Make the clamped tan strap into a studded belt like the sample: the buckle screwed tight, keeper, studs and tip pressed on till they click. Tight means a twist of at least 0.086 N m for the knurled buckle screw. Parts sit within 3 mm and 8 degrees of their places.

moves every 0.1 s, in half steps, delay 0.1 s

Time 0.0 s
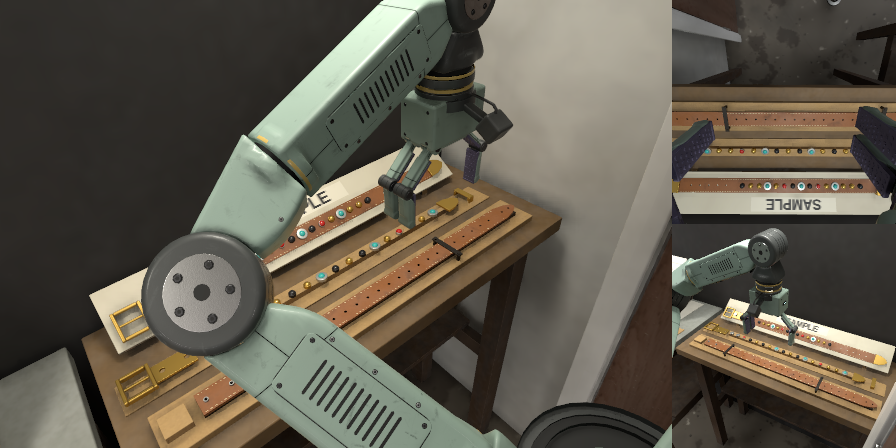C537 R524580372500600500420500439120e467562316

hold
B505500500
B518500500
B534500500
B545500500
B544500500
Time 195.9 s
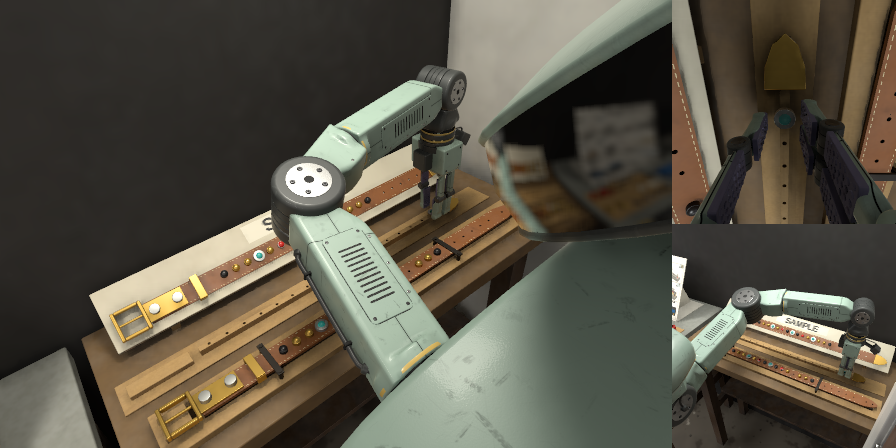C537 R537632443499600500560500420031e482578371

hold
hold
R500498500500500500469
hold
R500500500
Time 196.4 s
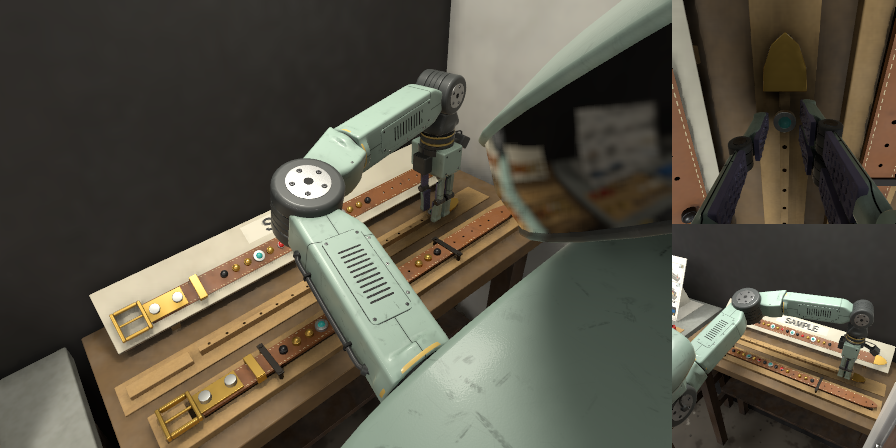C537 R537633443499600500560500420027e482579372

hold
hold
hold
hold
hold
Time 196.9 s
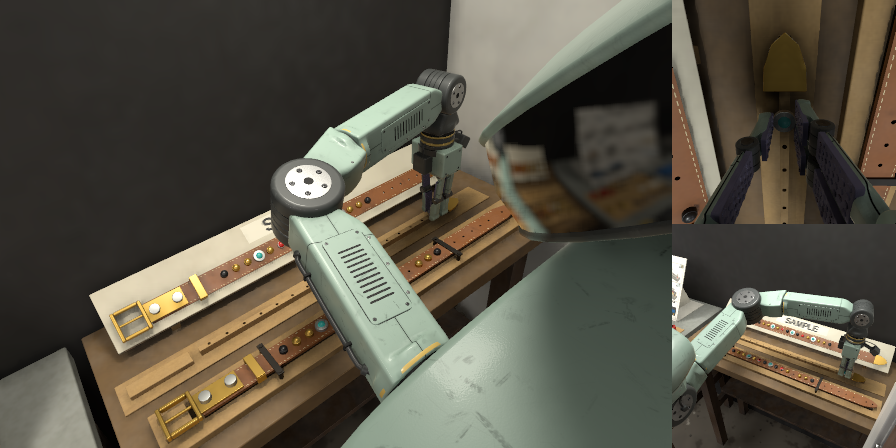C537 R537633443499600500560500420020e482579372

hold
hold
R500488500
R498474496
R494458485
R487452468
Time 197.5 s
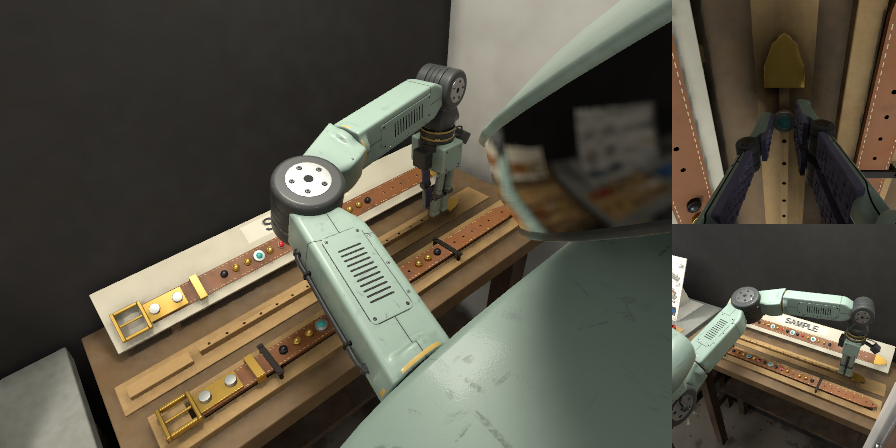C537 R537630442499600500560500420020e482578371

R475458442
R466476416498500499500
R461490401
R457496396
R459500394
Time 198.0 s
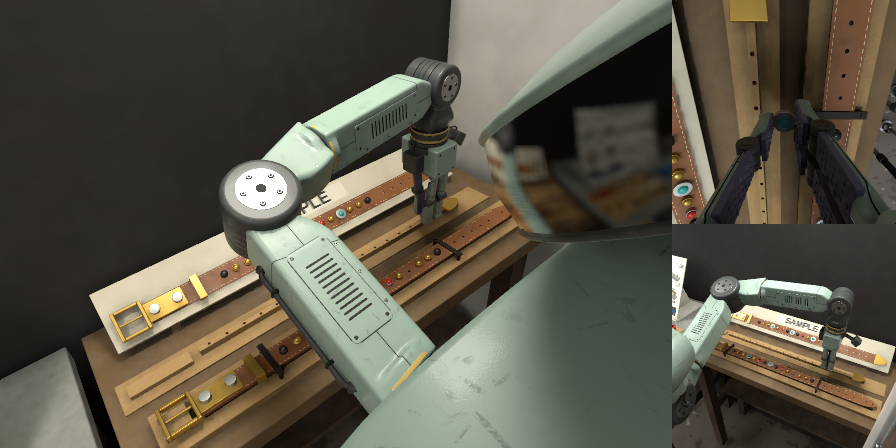C537 R530623426500600501560501420020e470572359

R459502397
R462510405
R466518416
R477524444
R490524471
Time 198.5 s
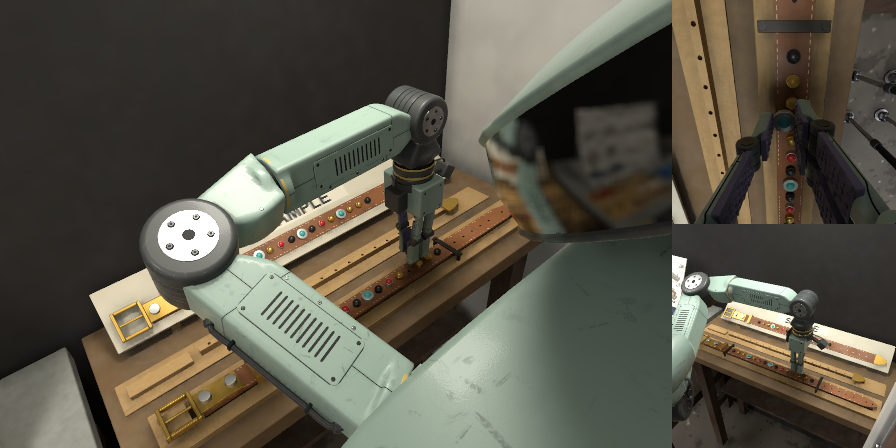C537 R520624401500600501560501420020e454571340

R498516490
hold
hold
hold
R500506503
R500510503
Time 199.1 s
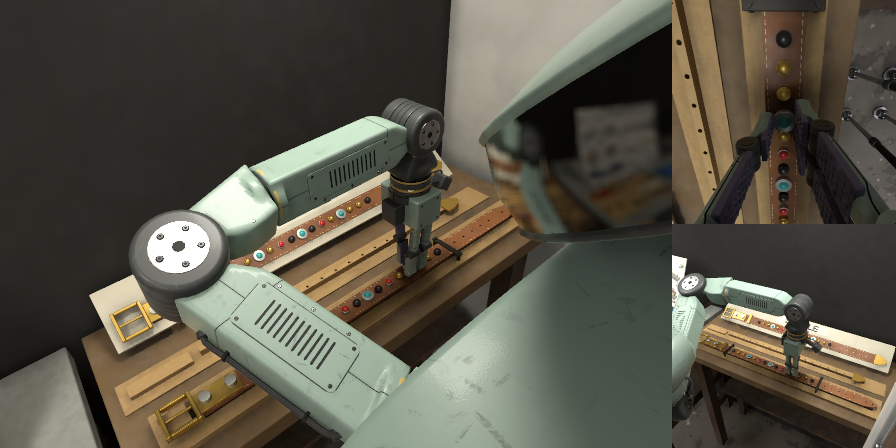C537 R519628397500600500560500420020e452572337

R499512502
R500510500
R500510500
R500512500
R500510500
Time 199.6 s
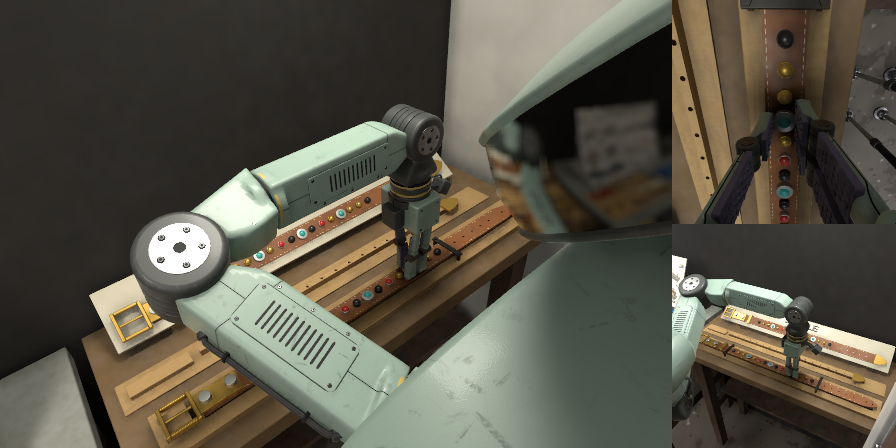C537 R519630398500600500560500420020e452573337

hold
R500502500
R500498500
hold
hold
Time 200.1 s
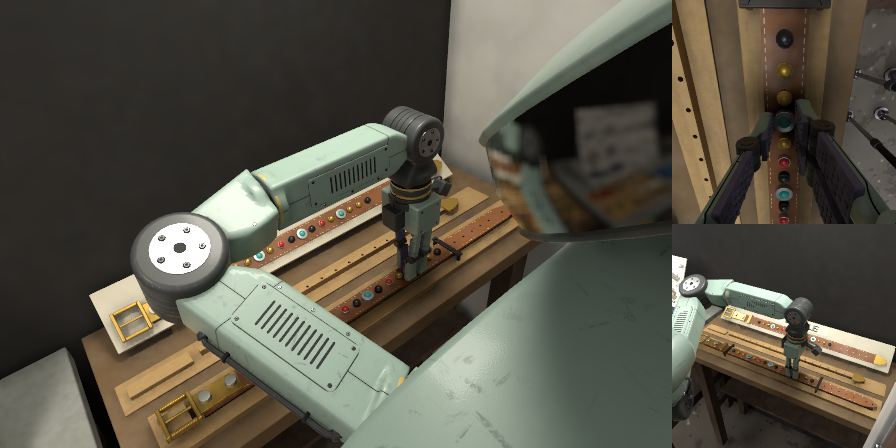C537 R519631398500600500560500420020e452573337

hold
R500498500500500500515
R500500500500500500507
hold
hold
hold
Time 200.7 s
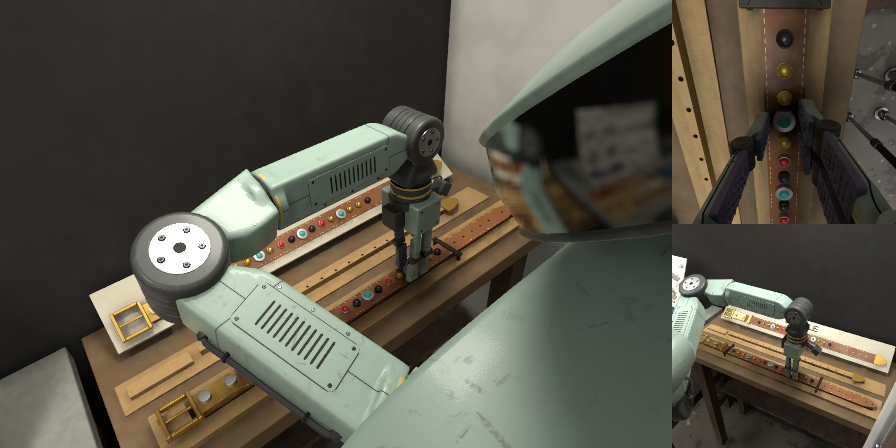C537 R519631398500600500560500420027e452573337

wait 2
R500488500
R502476504500500500523
R509468518
R520468538500498500500
R535478564500496500500
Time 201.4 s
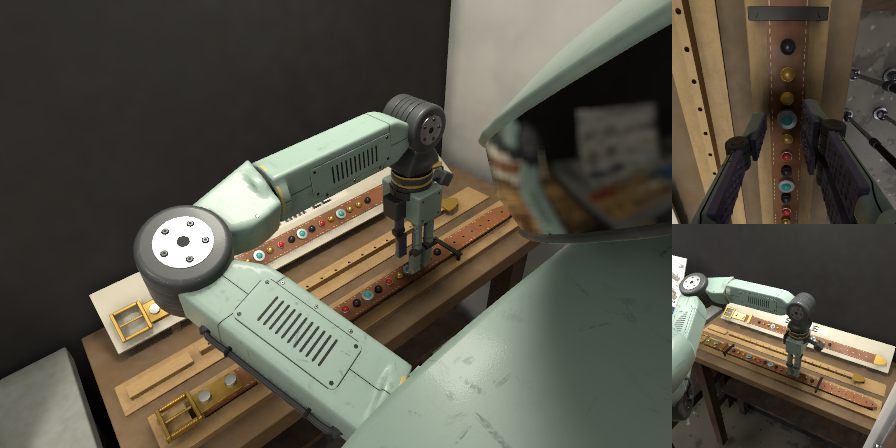C537 R520627399500600500560500420034e453572338

R547488584
R553496595500496500500
R555498599
R554500601503496500500
R554502598
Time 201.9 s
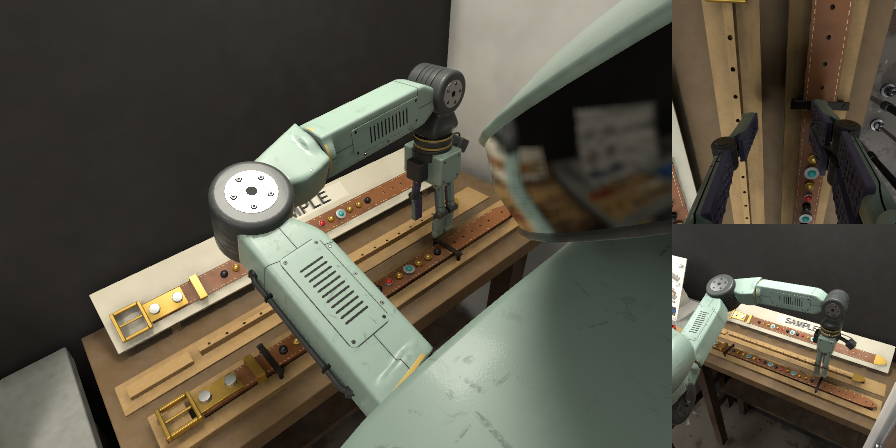C537 R532623422500600499563499422050e467570357

R554502601503496500500
R552504596
R549512591502496501500
R542522577
R528528550503498500500
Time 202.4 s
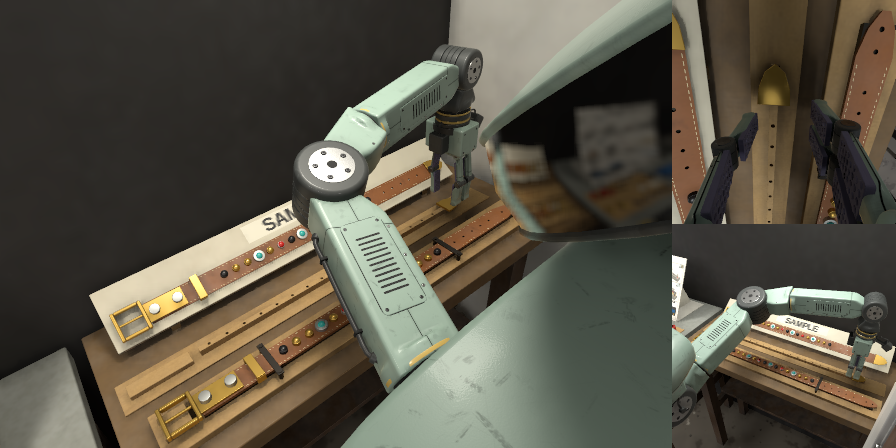C537 R544624444500600499565499424050e489574374

R512528526503498500500
R504518508
hold
hold
R497500500
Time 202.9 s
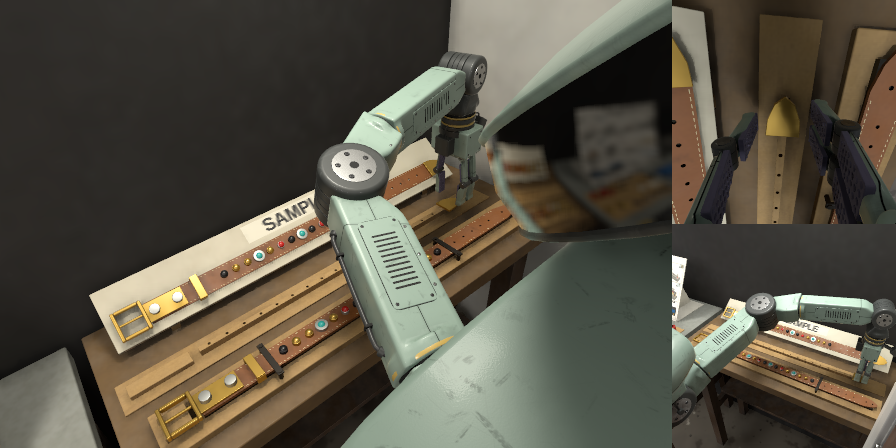C537 R548629451500600499566500425050e496578378

hold
hold
R502510501
R502518501
R502524501
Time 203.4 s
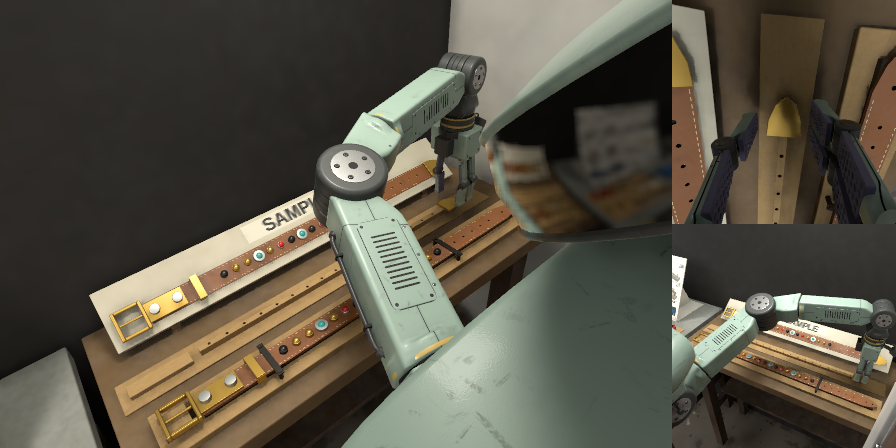C537 R548630451500600500566500425050e496578378

R499520502
hold
R500502500
hold
R501500498500500500460
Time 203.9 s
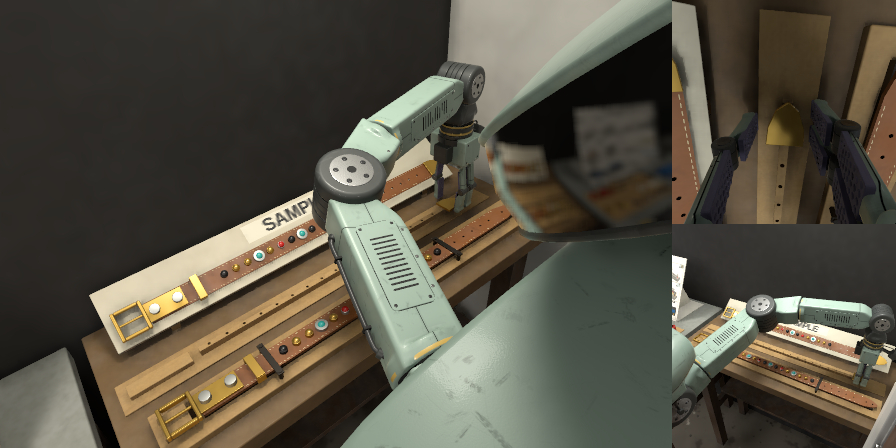C537 R548634452500600500566500425050e495580379

R500500500500500500460
R500500500500500500460
R500500500500500500460
R500500500502500501464
hold
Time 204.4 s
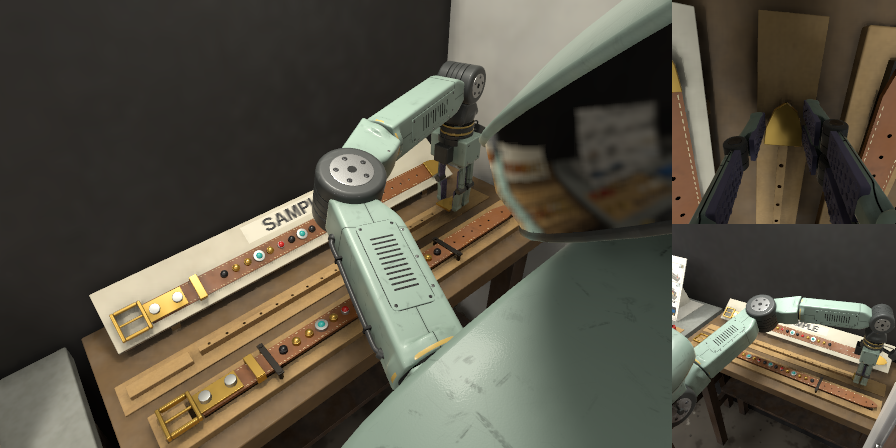C537 R548634451500600500566500425036e495580379

hold
hold
hold
hold
R500488500
R503472500
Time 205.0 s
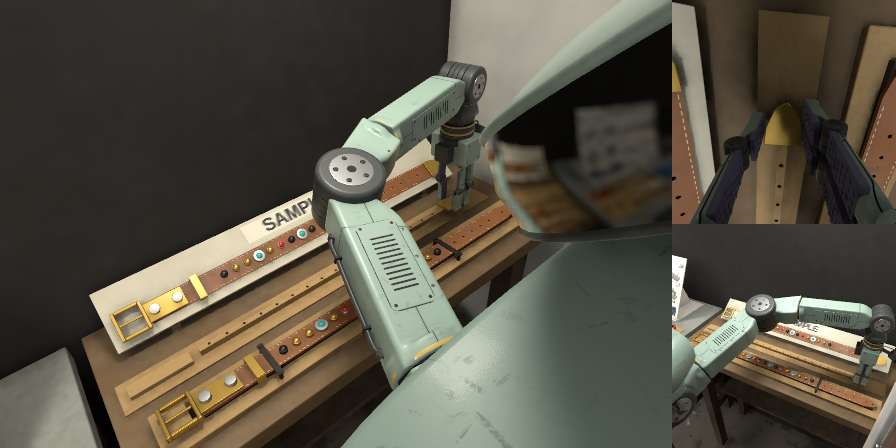C537 R548634451500600500566500425035e495580379

R518458491
R538454483
R567466470
R589482460
R600500456
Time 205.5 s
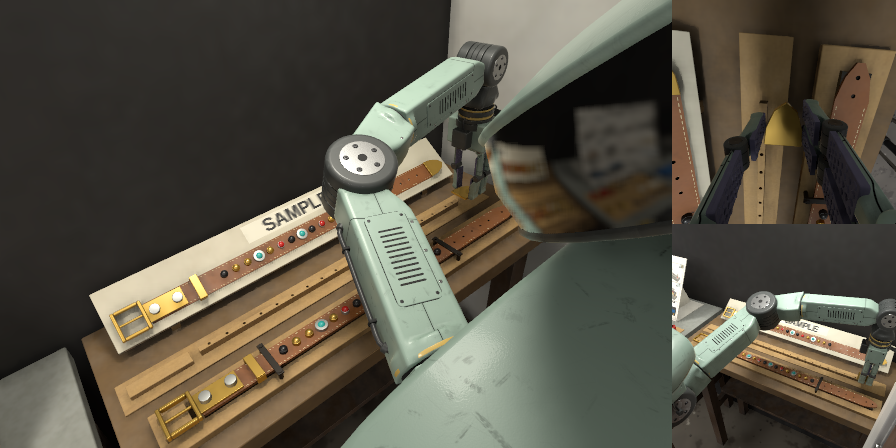C537 R558624447500600500566501425035e499575378

R588510461
R559520474
R531522485
R510516495
R503506500
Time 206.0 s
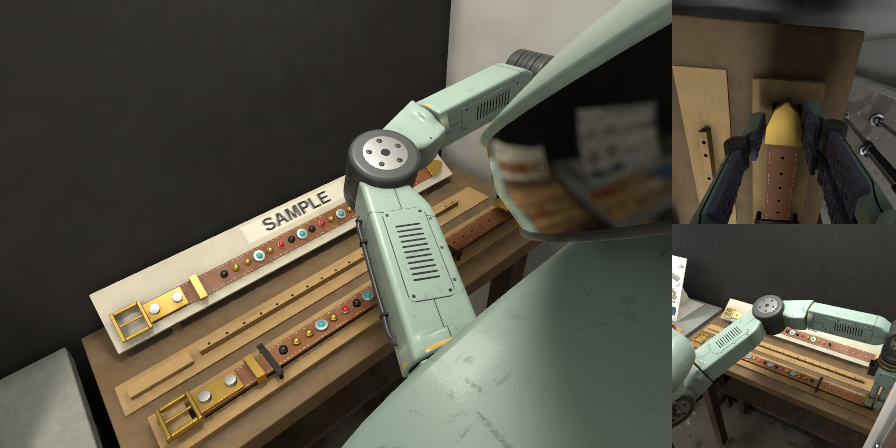C537 R574628440499600500566501425035e506575381

hold
R500500500
hold
R498504499
R500508497500498500500
R500510500
R500508500
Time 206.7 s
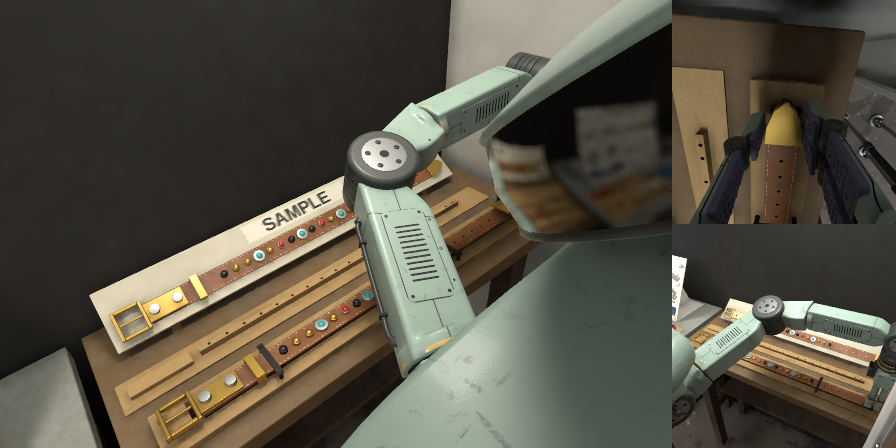C537 R574629440500600500567501425035e506576381

R500510500
R500514500
hold
R500512500
hold
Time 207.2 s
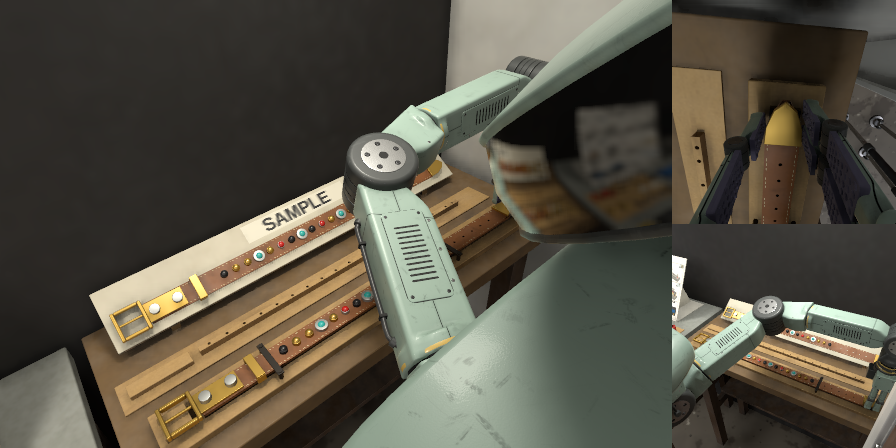C537 R574630440499600500567501426035e506576381

hold
R500500500
hold
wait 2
R500500500500500500514
R500500500500500500511
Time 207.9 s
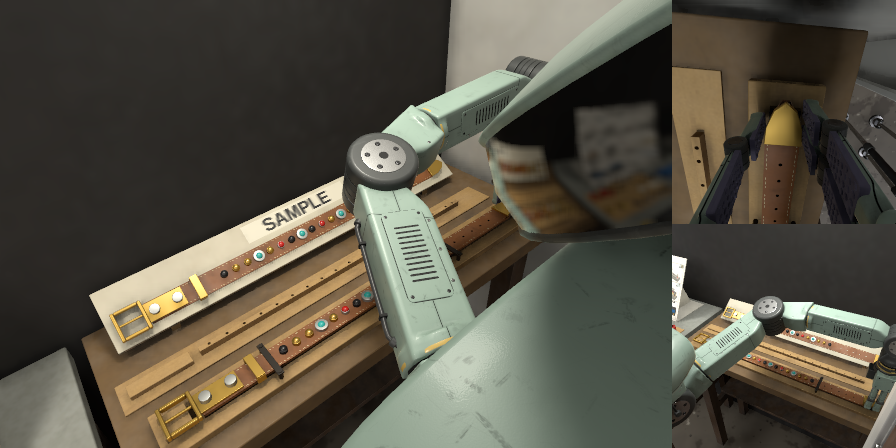C537 R574630440499600500567501426035e506576381

hold
hold
R498498499
R495490496
R492486494500500500466
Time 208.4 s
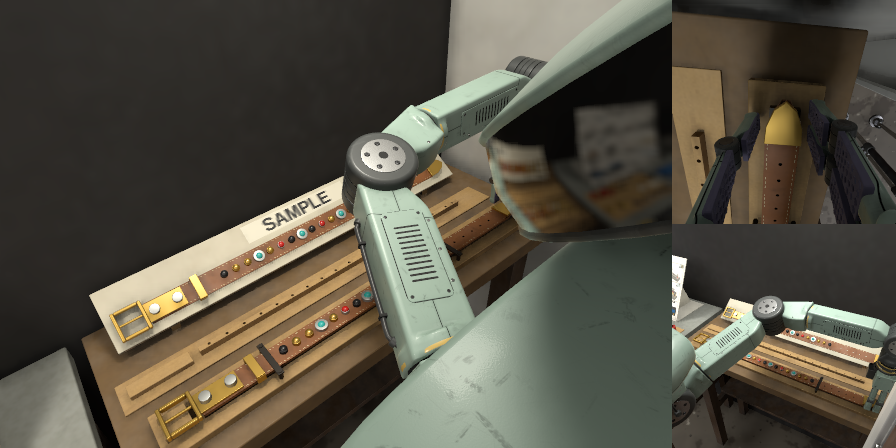C537 R574630439499600500567501426046e506576381

hold
hold
R500500500
hold
hold
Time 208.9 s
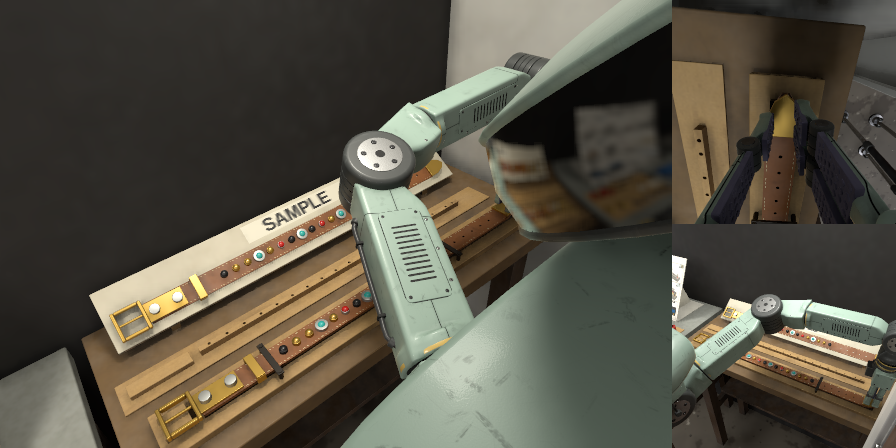C537 R573628439499600500567501426019e505575380

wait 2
R500502500
R500508500
R500512500
R500516500
R500514500
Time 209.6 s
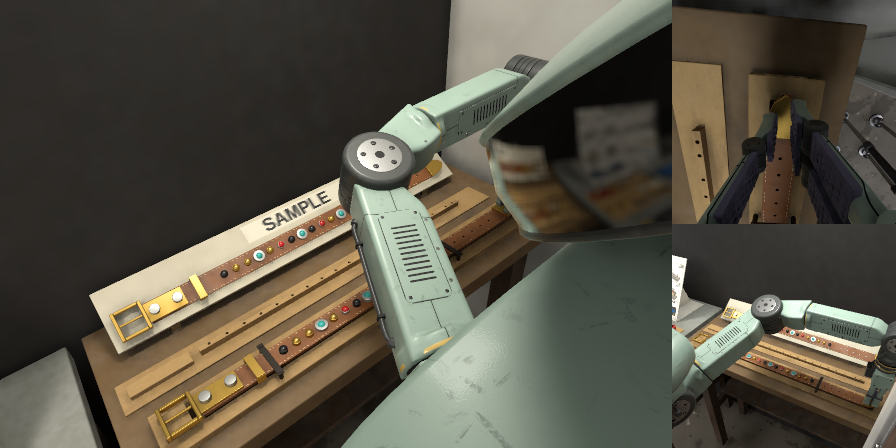C537 R573629439499600500567501426012e505576380

R500520500
R500524500498500499500
hold
hold
R500508500
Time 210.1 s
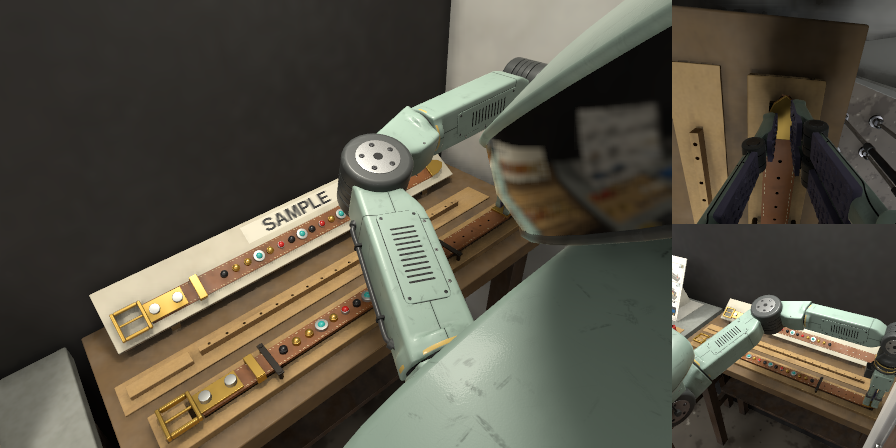C537 R573630439500600501567500426012e504576380

R500496500500500500540
R500470500500500500540
R500440500500500500540
R501426498500500500540
R500430500500500500540
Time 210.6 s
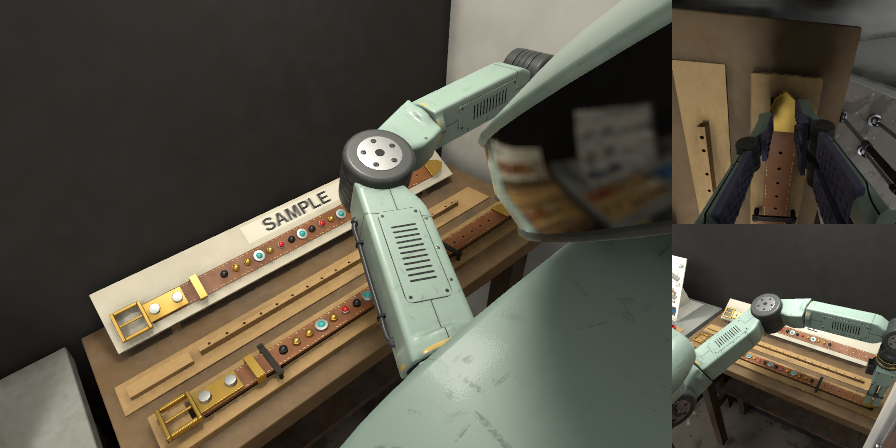C537 R573626439500600500567500426020e505574380

R500448500500500500540
R500464500500500500539
R500486500
hold
R500500500
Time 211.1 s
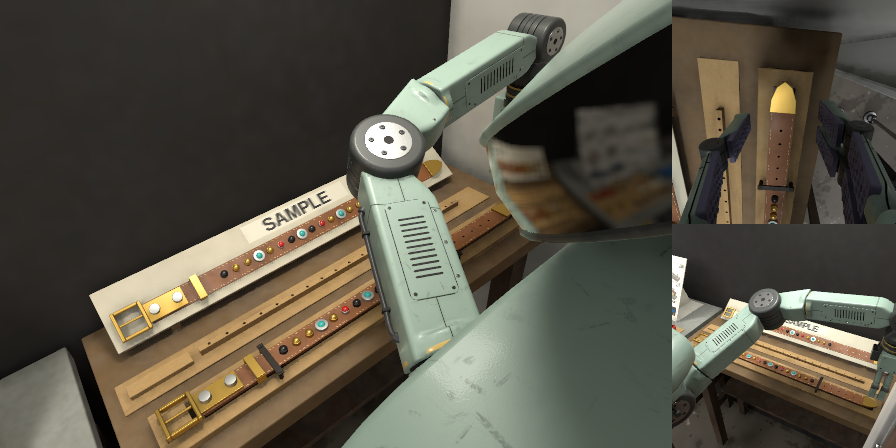C537 R573612439500600500567500426068e508569378

hold
hold
hold
hold
hold
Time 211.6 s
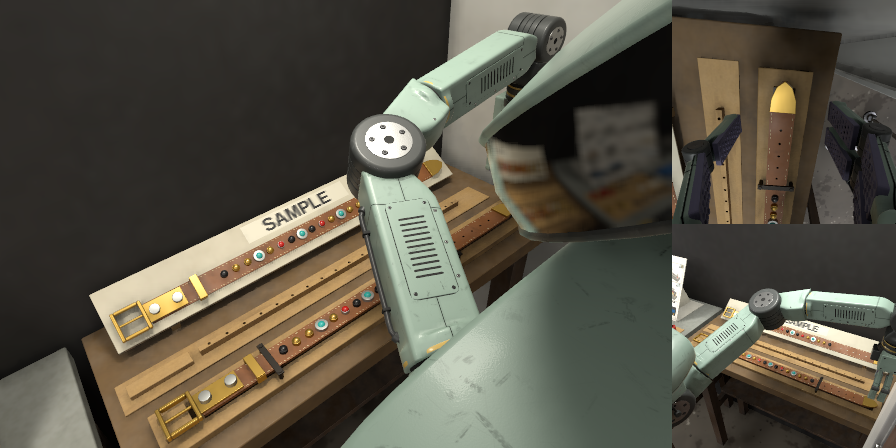C537 R573612439500600500567500426080e508569378

hold
hold
hold
hold
hold
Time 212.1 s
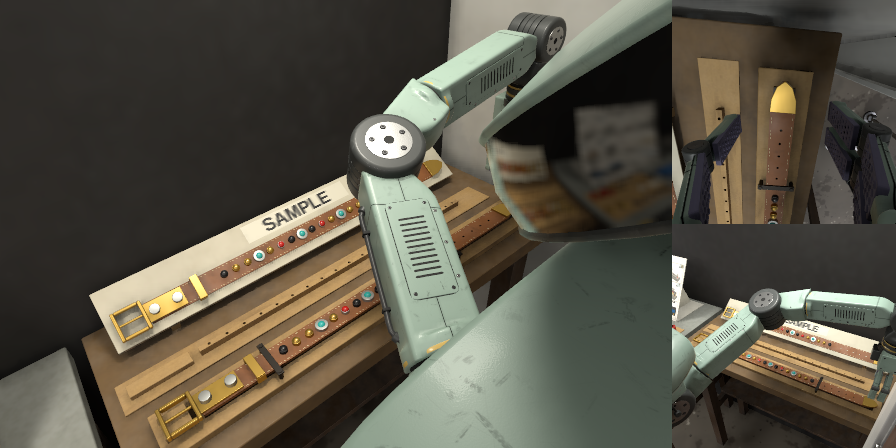C537 R573612439500600500567500426080e508569378

done
